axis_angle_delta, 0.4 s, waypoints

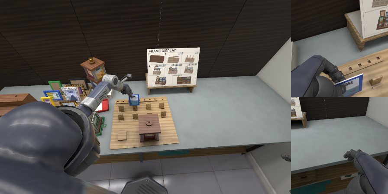R 503 -484 146, -2 58 -81, 100 3 0, 96, tips 15 -31 112, 21 124 112, 4 125 113, -13 125 109, -29 121 88. L 536 413 151, 4 -49 -87, -77 -57 28, 0, tips 15 -40 124, 23 -53 126, 7 -53 125, -10 -41 58, -21 -40 53. Base. Head 30 48. Camera 102 39 778, 57 33 -75, 50 -87 0

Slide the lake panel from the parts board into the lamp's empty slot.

right position: 0.0 0.0 0.0; rotation: -0.81 -0.59 -0.02 0.1; thumb: 0.0 0.0 0.0; index: 0.0 0.1 0.0; middle: 0.0 0.0 0.0; ring: 0.0 0.0 0.0; little: 0.0 -0.1 0.0
left position: 0.0 0.0 3.6; rotation: -0.50 0.59 -0.63 0.2; thumb: 0.2 -1.6 -0.6; index: -0.2 0.8 -0.3; middle: -0.1 0.8 -0.4; ring: 0.0 0.0 -0.1; little: 0.0 -0.1 -0.1
base: 0.0 0.0 0.0
